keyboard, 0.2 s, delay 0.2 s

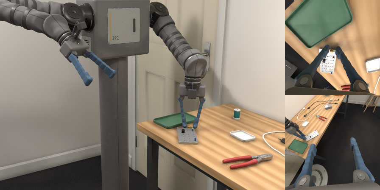R -141 271 1139, 67 64 -39, -48 -3 -88, 124. L 192 497 1287, -2 100 -3, 99 2 -12, 23. Camera 522, 0 28 96, 100 0 0

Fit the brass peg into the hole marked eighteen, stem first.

L> a4 r3 k5
